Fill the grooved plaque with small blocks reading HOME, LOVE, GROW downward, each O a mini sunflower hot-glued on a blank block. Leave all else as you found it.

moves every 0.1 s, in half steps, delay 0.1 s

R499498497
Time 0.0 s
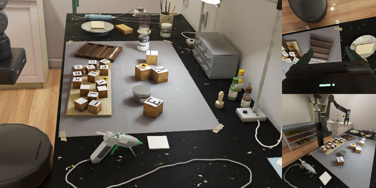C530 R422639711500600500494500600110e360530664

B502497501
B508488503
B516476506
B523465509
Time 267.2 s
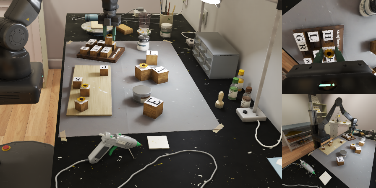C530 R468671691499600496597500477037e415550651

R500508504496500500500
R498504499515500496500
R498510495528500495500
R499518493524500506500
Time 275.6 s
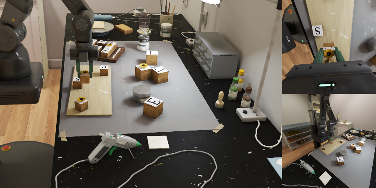C530 R451667578500600500600500506037e405530595

R503496617502508501500
R502500628502508501500
R503500632502510501500
R502500634502510501500
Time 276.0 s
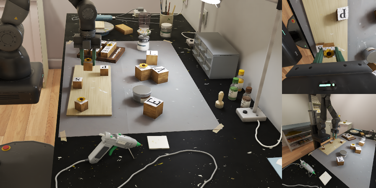C530 R452665601500600499600500500037e401529605

R504500635503510499500
R503502632503510499500
R503502632502510501500
R504500633502510501500
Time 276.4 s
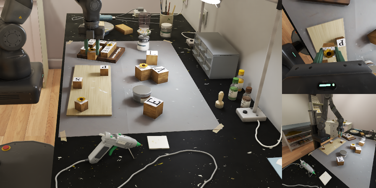C530 R453665630500600499600500492037e401531616

R504500633502508501500
R503502632503508499500
R504502633503510499500
R504500633500510500500
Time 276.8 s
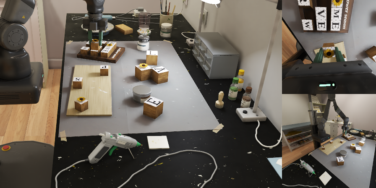C530 R454665659500600500599500485037e403535629

R504502629500510500500
R503504617502508501500
R502514584502506501500
R501524551503504499500
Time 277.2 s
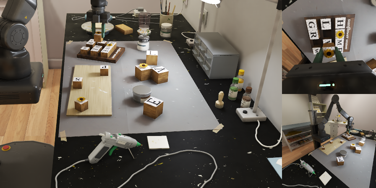C530 R455665687500600499598500478037e405542644

R499526522
R499520506
hold
R499502497
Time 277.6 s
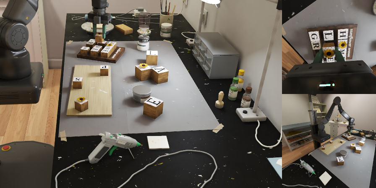C530 R455670694500600500597500477037e406546650

hold
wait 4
R500498496
hold
hold
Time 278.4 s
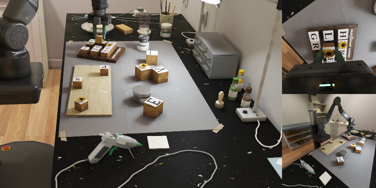C530 R455671694500600500597500477037e407546650

hold
R502512501485502504500
R505524504473502508500
R505520509478500506500
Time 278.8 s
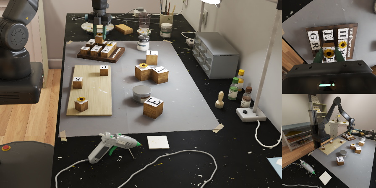C530 R455672694499600496597500476037e408547652

R502508505496500500500
R499506497515500496500
R498510495527500494500
R498516495524500506500
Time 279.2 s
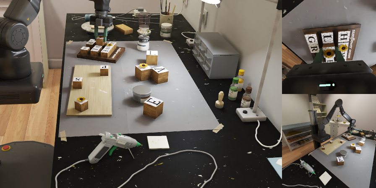C530 R456675695498600491597500476037e409551656

R500522496514500517500
R501524498507500518500
R501518498503500512500
R502508496
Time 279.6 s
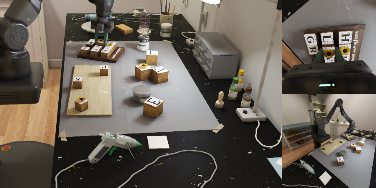C530 R456680695489599503597511476037e414552654

R504504495500500500500
R502506496496502485500
R499510497492500473500
R494508499494500478500
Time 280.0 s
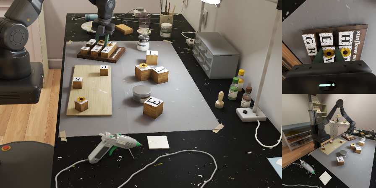C530 R457682694491600502596510475037e414553655

R496506500499500493500
hold
R499500497500500500510
R497498497500500500509
